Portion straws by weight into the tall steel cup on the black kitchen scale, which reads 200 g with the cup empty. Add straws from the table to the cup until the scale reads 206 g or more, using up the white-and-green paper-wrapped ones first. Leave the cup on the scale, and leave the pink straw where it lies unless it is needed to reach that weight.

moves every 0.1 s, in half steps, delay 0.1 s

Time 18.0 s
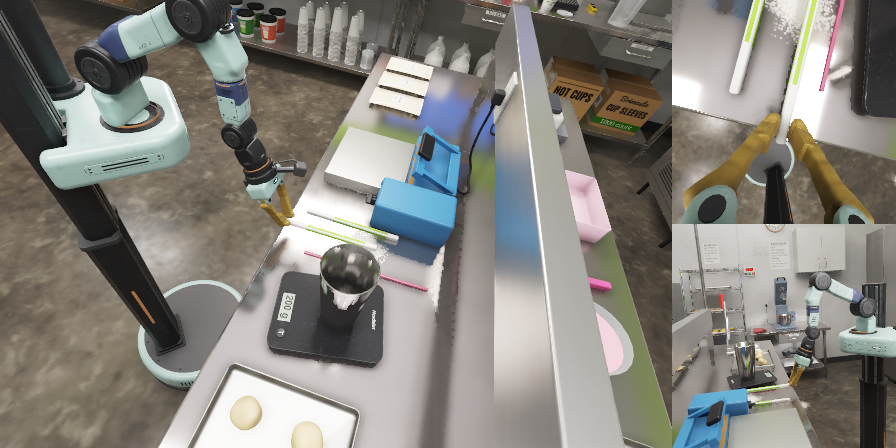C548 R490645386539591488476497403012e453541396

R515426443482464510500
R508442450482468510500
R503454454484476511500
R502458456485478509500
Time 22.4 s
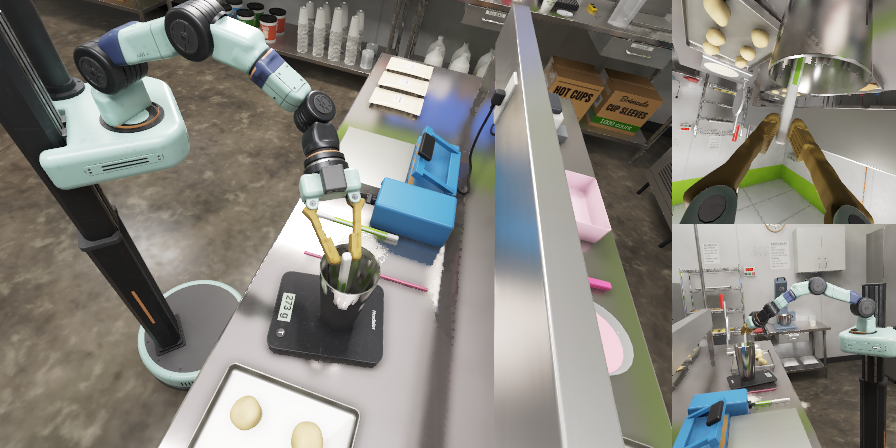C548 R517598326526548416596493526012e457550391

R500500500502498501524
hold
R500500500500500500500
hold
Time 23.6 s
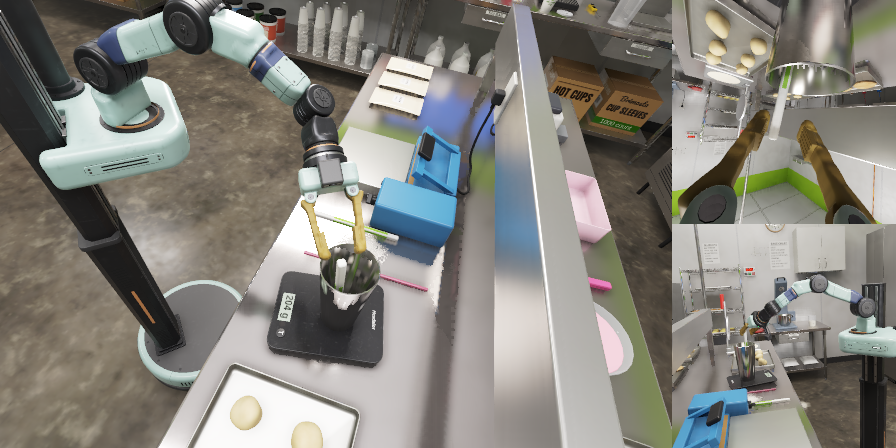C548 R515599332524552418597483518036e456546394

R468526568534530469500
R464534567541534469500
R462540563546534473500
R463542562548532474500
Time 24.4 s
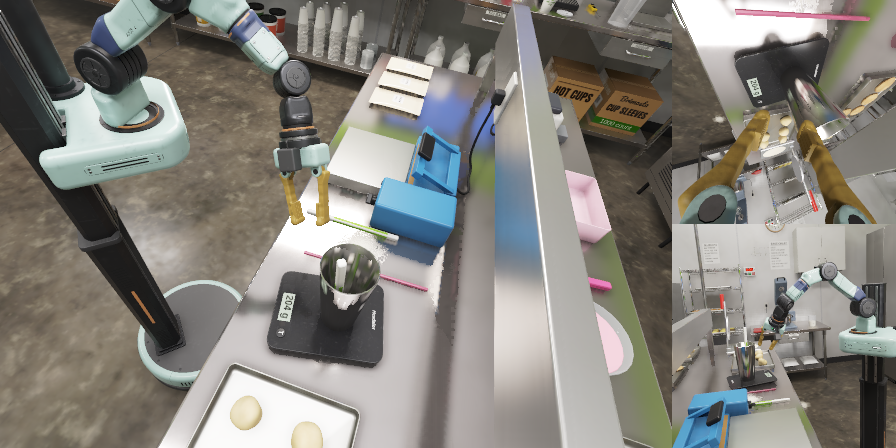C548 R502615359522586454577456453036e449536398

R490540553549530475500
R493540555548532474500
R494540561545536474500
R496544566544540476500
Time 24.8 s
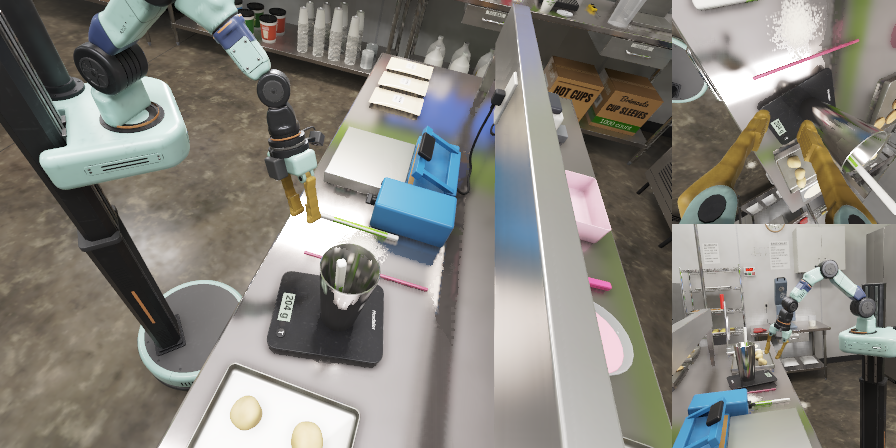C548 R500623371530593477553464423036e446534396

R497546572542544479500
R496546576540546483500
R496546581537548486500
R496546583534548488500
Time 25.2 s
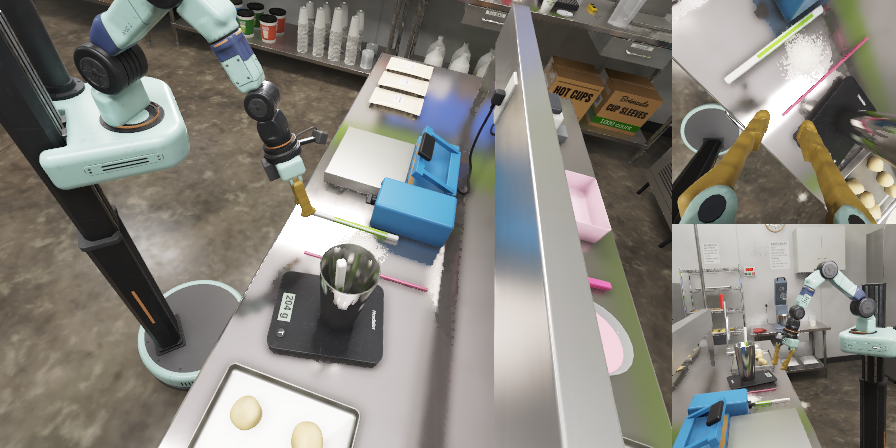C548 R500633387537593491519483403036e449536398

R495546582530552491500
R496544581525554490500
R502536568516550489500
R505528548511542490500
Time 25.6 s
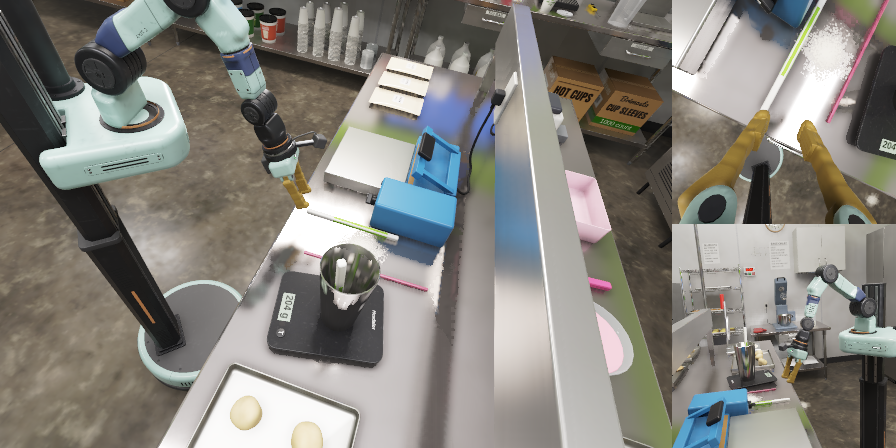C548 R499641401541591490482498402036e454541406

R508522529505528492500
R507518514503518495500
R507512504
R504506500501502498500
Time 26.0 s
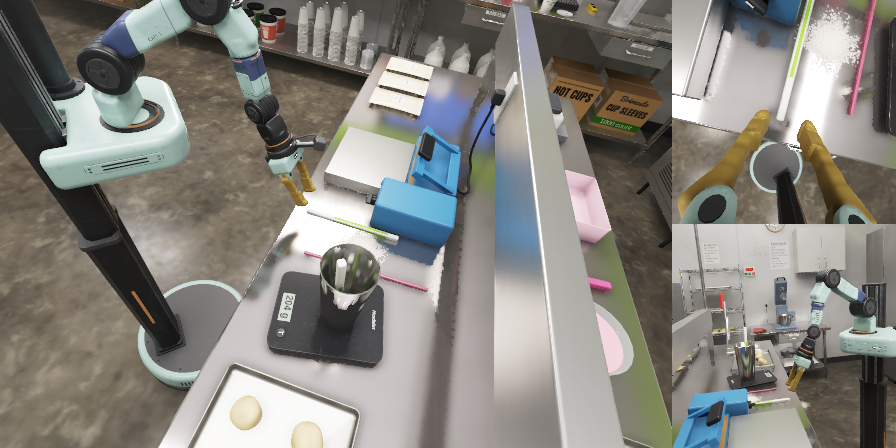C548 R500645404542590487470500405036e457544410

hold
R500500500500500500500
hold
hold
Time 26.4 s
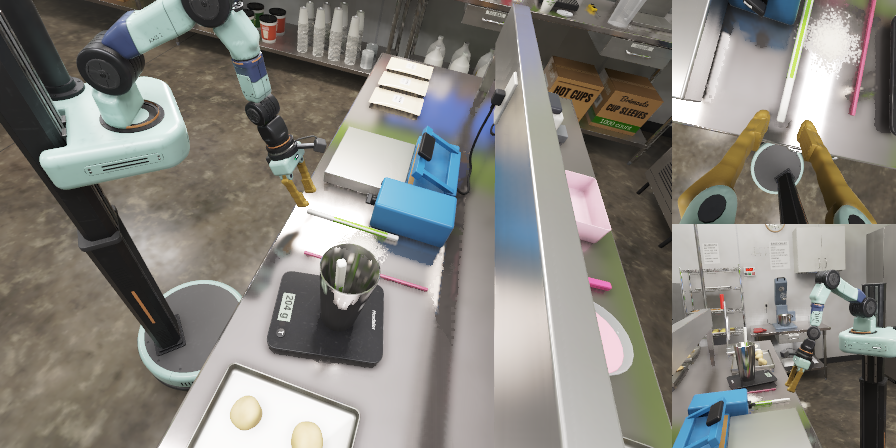C548 R500645404543589487470500405036e457545410

R508516498
R517534496
R522544495
R522542495
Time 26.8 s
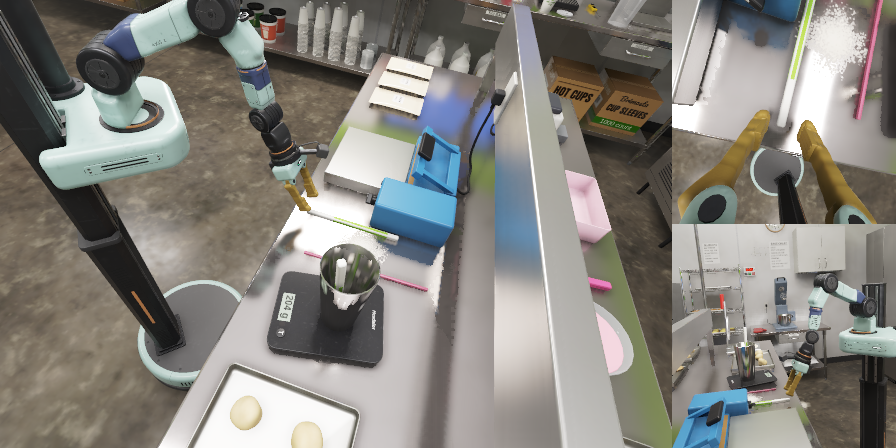C548 R503651403543590487470500405036e460550410

R515532495
R509520497
R506510499498500499500
R503504499
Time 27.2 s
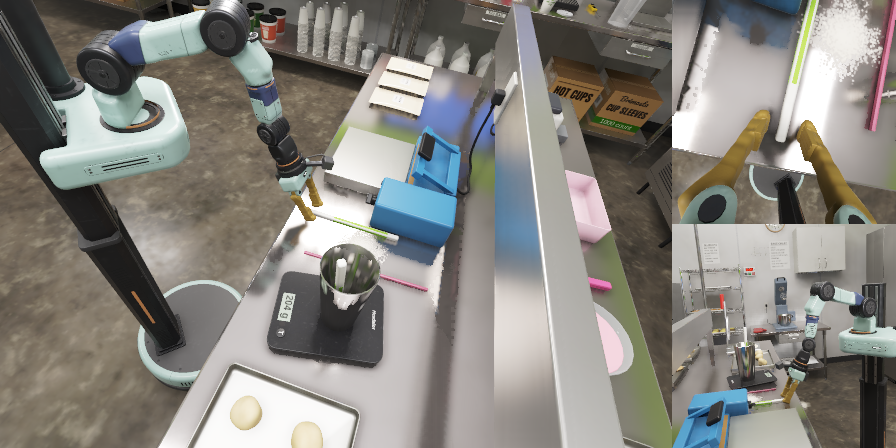C548 R506656402543589486470500405036e462555409

hold
hold
R500500500500500500475
hold
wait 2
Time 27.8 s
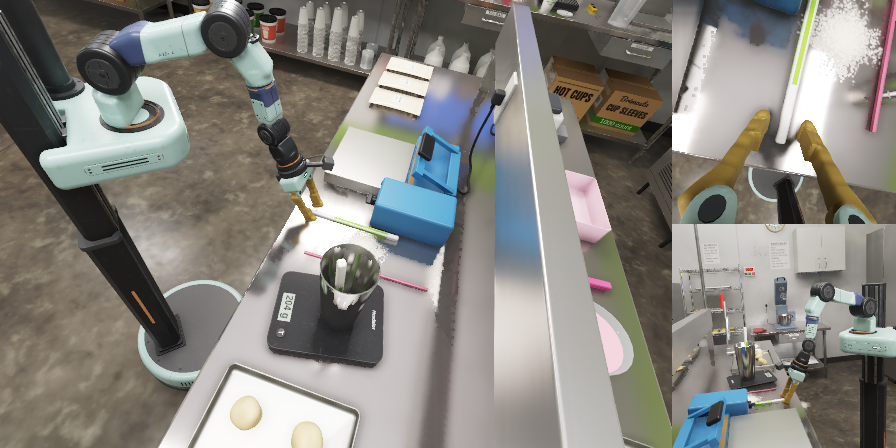C548 R506656402543589486470500405036e463556410

hold
hold
R500490500
R500474500
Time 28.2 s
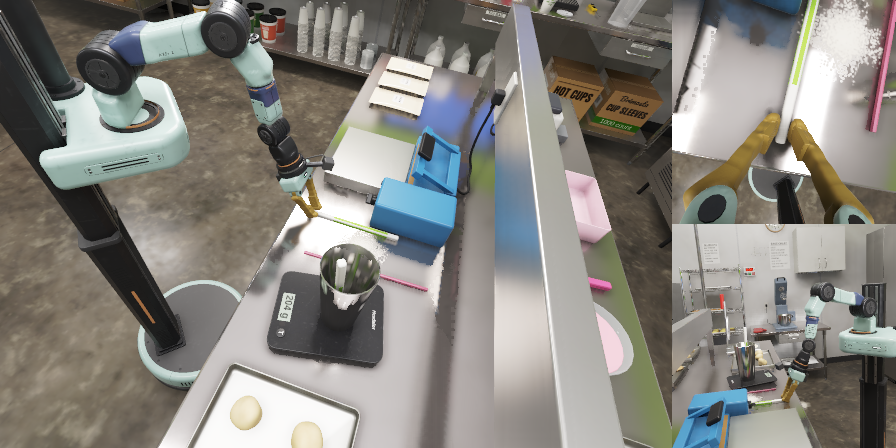C548 R506656402543589486470500405012e462555410

R491458487498496503500
R478450464494488506500
R468446439489476510500
R460446422485466512500
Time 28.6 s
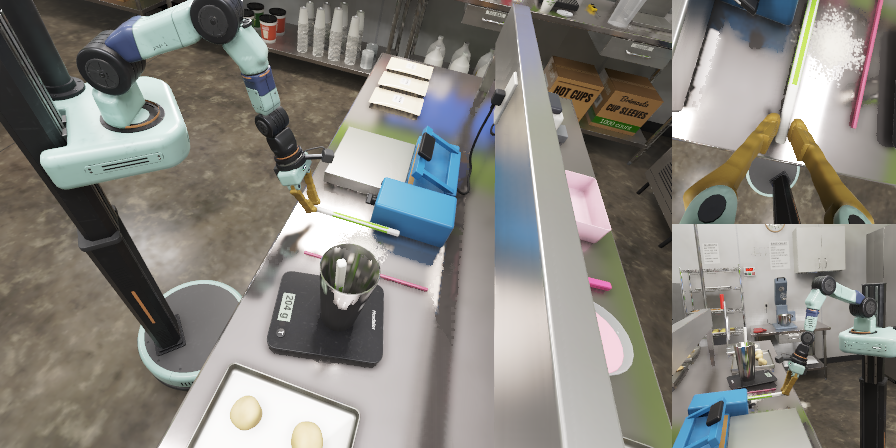C548 R503647398541590486476496403012e457545405

R462444411481460511500
R470442410479456510500
R480440413476452508500
R487436416474454507500
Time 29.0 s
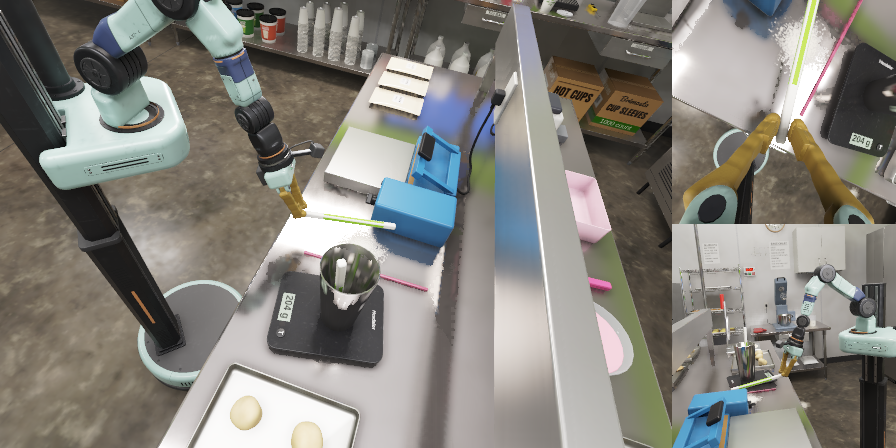C548 R497634380539591487506483402012e447536395

R495432416470456507500
R499426416467458507500
R504418419467460507500
R510410425467464507500
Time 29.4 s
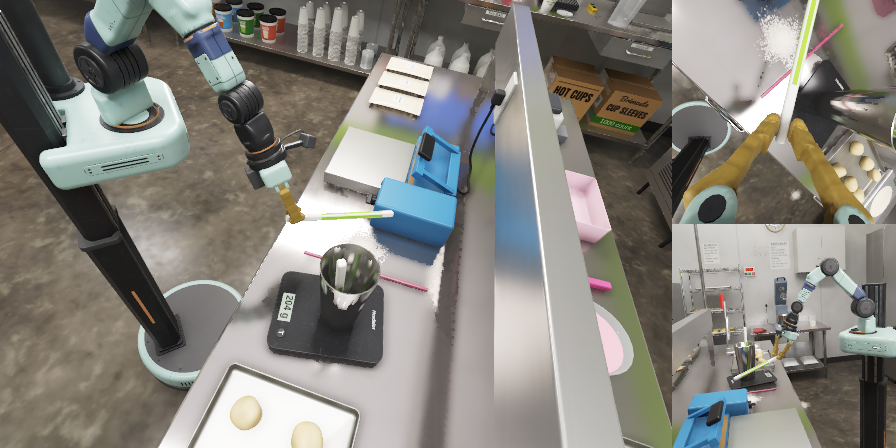C548 R496617362540589480541463417012e439530392

R510406433465466506500
R510402440462468507500
R511398445461470508500
R511396450460474510500
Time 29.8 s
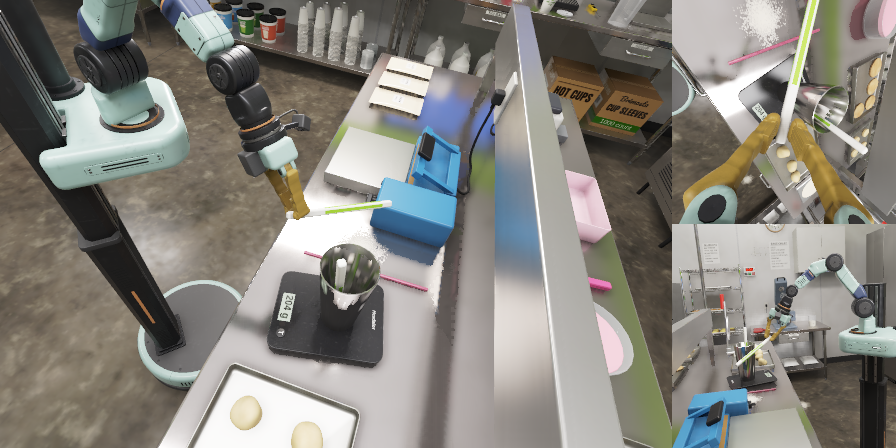C548 R498596350542585468561448440012e434527394

R509394453459474512500
R508392458457474511500
R509392460455474514500
R511392460451472516500
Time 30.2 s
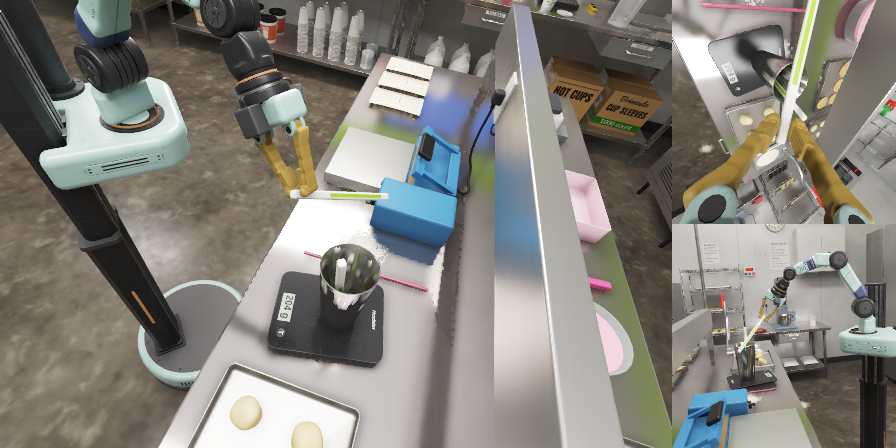C548 R500577342542578454573441466012e432525395

R515400458449470520500
R521412456448468521500
R526430455449468524500
R533448452451468528500
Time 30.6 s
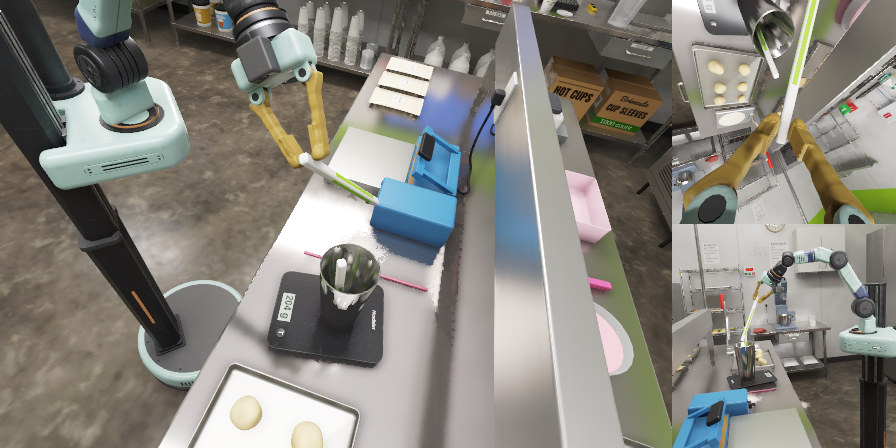C548 R503558334544565438585447504012e434527395

R534468455456470529500
R530484460462474526500
R525494468471480519500
R517500478481486514500
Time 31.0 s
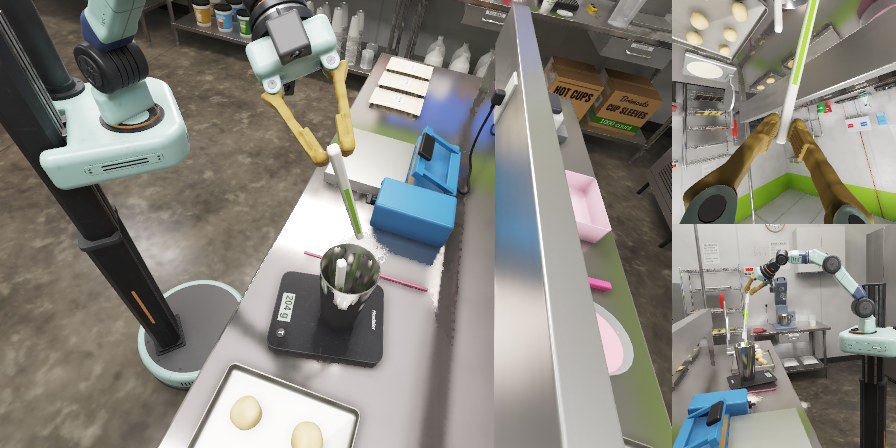C548 R509552325545555430589470534012e440531391

R511504486490492508500
R507504493495496504500
R504502498497498501500
hold
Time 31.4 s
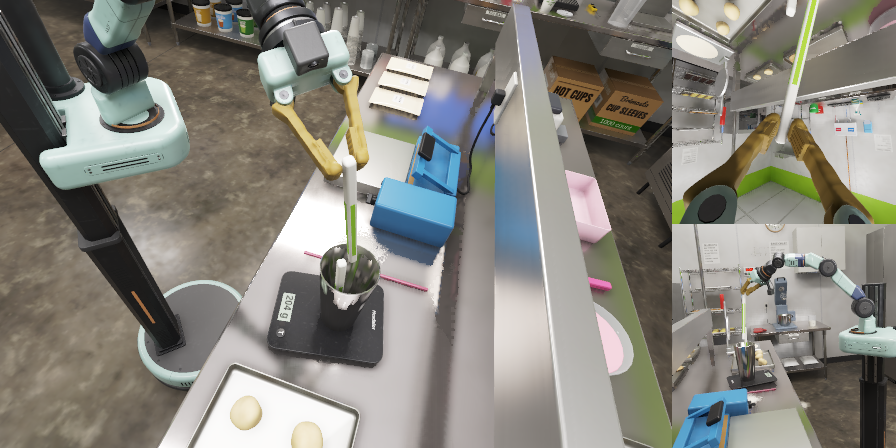C548 R512553322546553429589478540012e442533390

hold
hold
R504522505498500503500
R511546509497500505500
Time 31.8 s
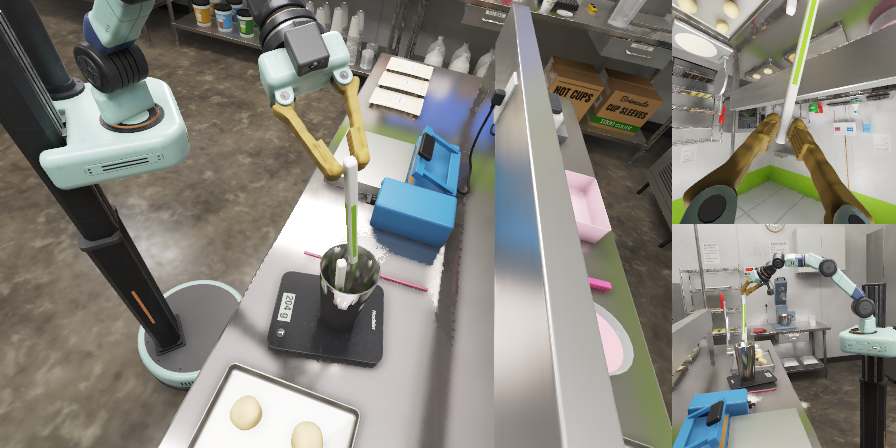C548 R512554323546553428589479541012e442533390

R516574515495500508500
R519592519494500513500
R521602523494498513500
R521604523494498513500
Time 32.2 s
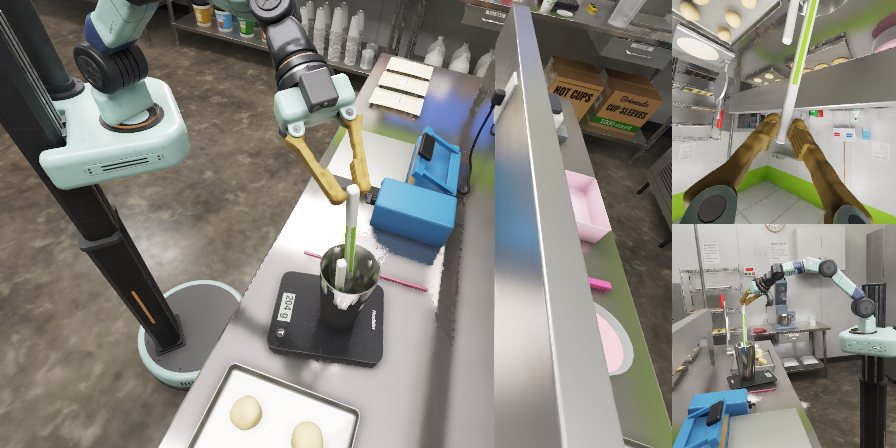C548 R516572326542553426590487542012e445535392

R522604521492500512500
R520600520492500512500
R515582517496500509500
R511560512497498508500
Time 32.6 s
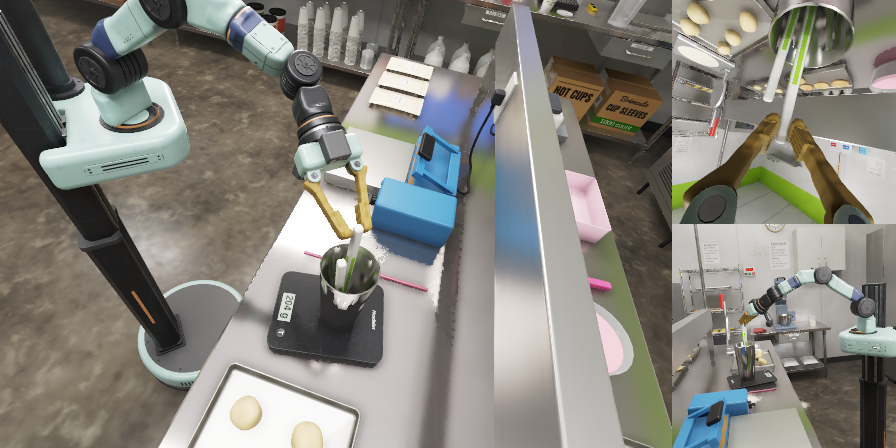C548 R520592330538552423591497542012e453543392

R506538509
R502522504499500502500
hold
R500502500
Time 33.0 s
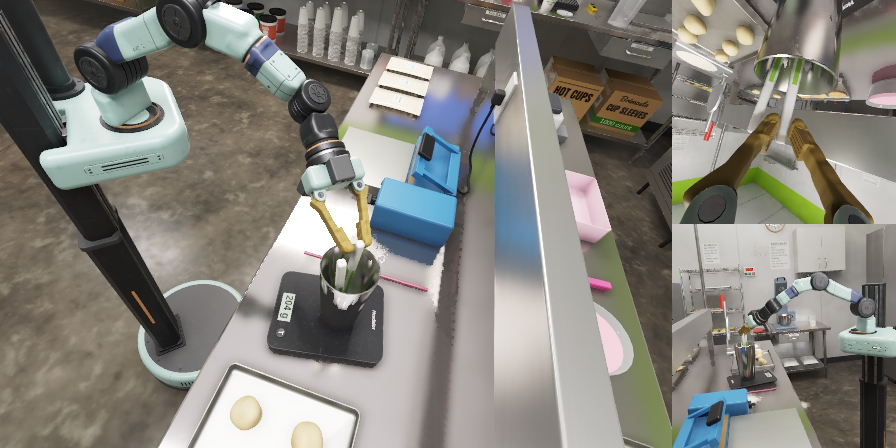C548 R521598331537552423591499543012e455546392

hold
hold
hold
R500500500500500500524
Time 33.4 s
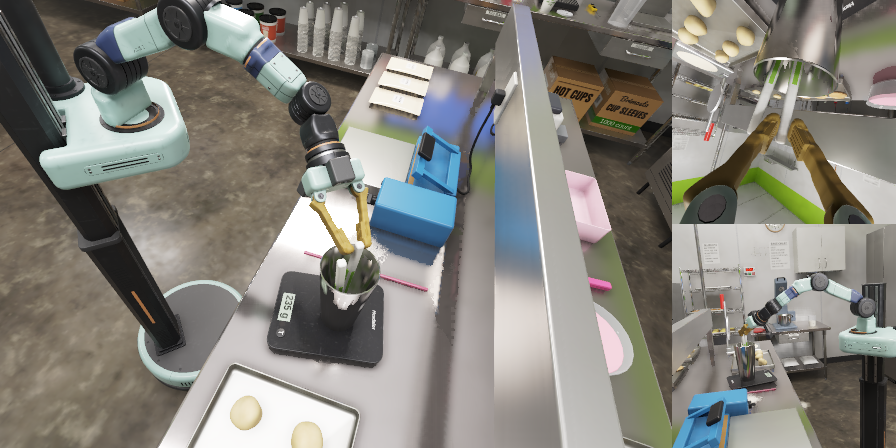C548 R521598331537552423590499543012e455546392

hold
hold
hold
hold
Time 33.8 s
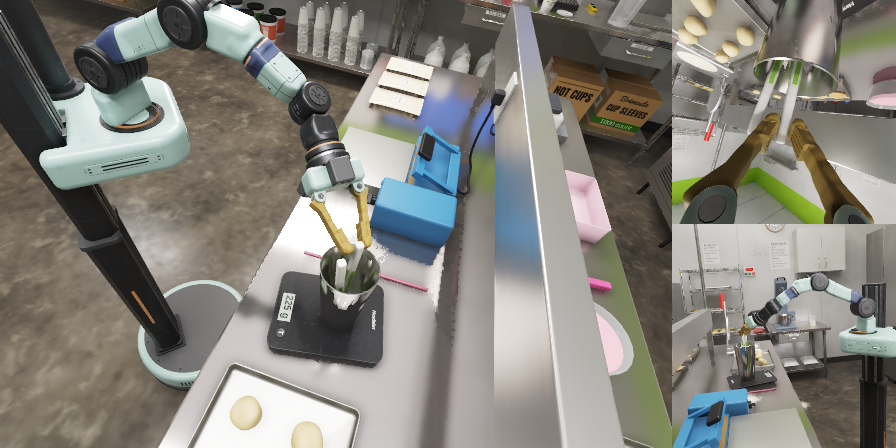C548 R521598331537552423590499543031e455546392

hold
hold
hold
hold
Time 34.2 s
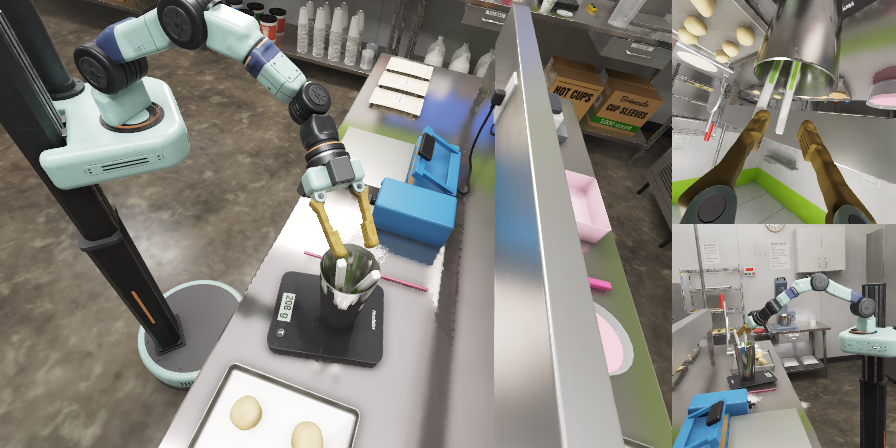C548 R521598331537552423590499543036e455546392

R492484516503500502500
R485466535507500504500
R475446553511500505500
R468432565515500507500
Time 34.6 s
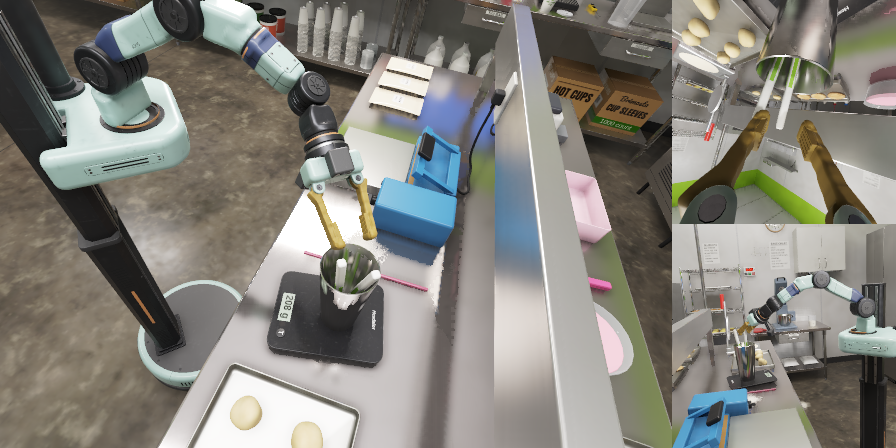C548 R519593336536555425590500543036e452540396

R465426570516500508500
R465430570518500509500
R472442558516500508500
R479456544513500506500
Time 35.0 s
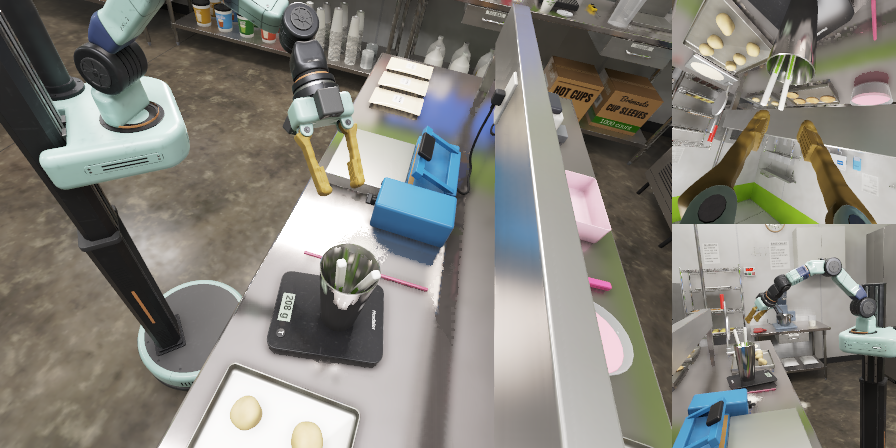C548 R512579350533565432590499543036e443530401

R489476524507502504500
hold
hold
hold
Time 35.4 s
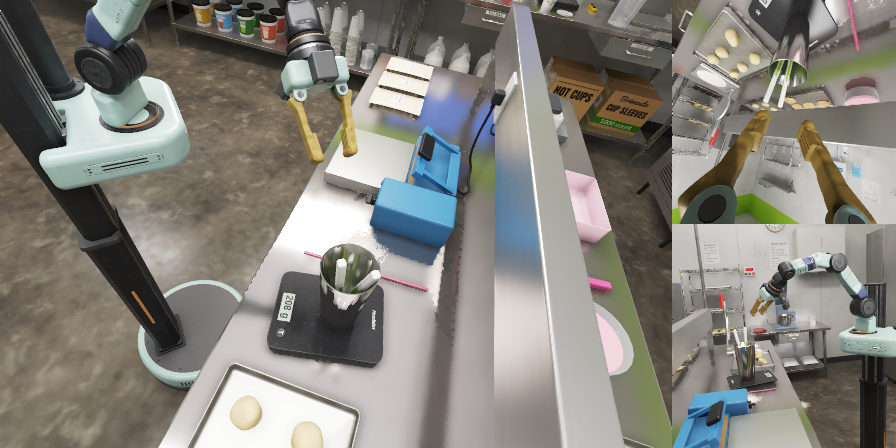C548 R510574355531569434591500542036e442529402

hold
hold
hold
hold
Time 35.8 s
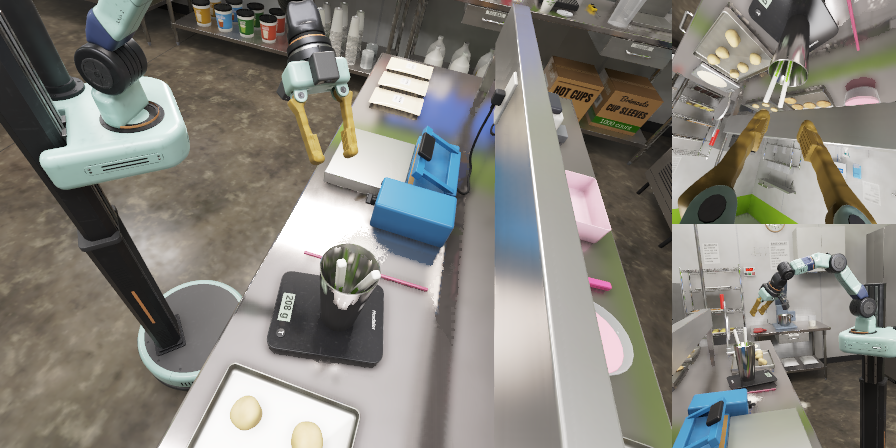C548 R510574355531569434591500542036e442529402

R500500500
hold
hold
hold
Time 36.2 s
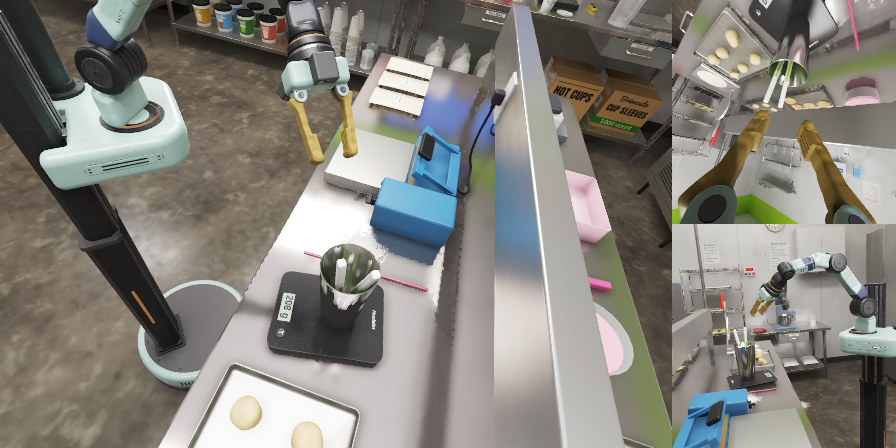C548 R510574355531569434591500542036e442529402

done
